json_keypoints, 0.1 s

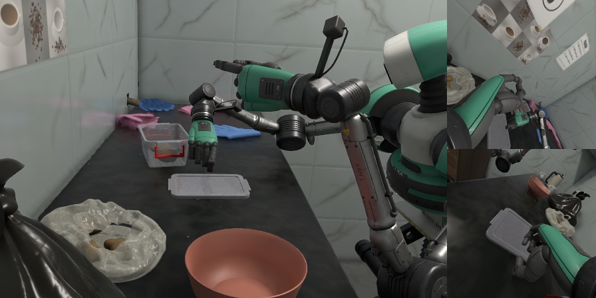R 618 -140 18, 0 12 -99, -3 99 12, 15, tips 17 26 106, 17 68 108, 6 43 75, -10 40 66, -21 39 60. L 567 117 316, 2 -100 -5, -100 -1 -2, 0, tips 32 -78 94, 29 -110 121, 5 -41 64, -10 -38 59, -22 -38 54. Camera 693 871 412, -11 -95 -31, -99 9 6
{"right": {"points": [618.4, -154.5, 137.1, 618.5, -157.6, 15.8, 617.5, -123.0, 20.0], "thumb": [17.0, 25.9, 106.5], "index": [17.5, 68.0, 107.7], "middle": [6.0, 43.4, 74.5], "ring": [-10.1, 40.0, 66.4], "little": [-21.4, 39.0, 59.6]}, "left": {"points": [565.1, 236.9, 321.7, 556.9, 116.9, 316.0, 576.9, 117.2, 316.3], "thumb": [32.3, -77.8, 94.4], "index": [28.9, -110.0, 121.2], "middle": [5.2, -40.5, 63.6], "ring": [-10.1, -37.6, 58.8], "little": [-22.3, -37.7, 54.2]}}

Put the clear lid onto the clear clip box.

{"right": {"points": [619.2, -155.8, 124.6, 619.3, -158.9, 3.4, 618.3, -124.4, 7.4], "thumb": [17.6, 26.1, 106.1], "index": [17.5, 68.1, 107.8], "middle": [5.9, 43.4, 74.6], "ring": [-10.2, 40.1, 66.5], "little": [-20.6, 39.0, 59.7]}, "left": {"points": [564.9, 237.0, 321.9, 556.7, 117.0, 316.2, 576.7, 117.3, 316.5], "thumb": [32.2, -77.7, 94.4], "index": [28.4, -110.4, 121.6], "middle": [5.2, -40.6, 63.5], "ring": [-9.4, -37.9, 58.9], "little": [-22.2, -37.7, 54.1]}}
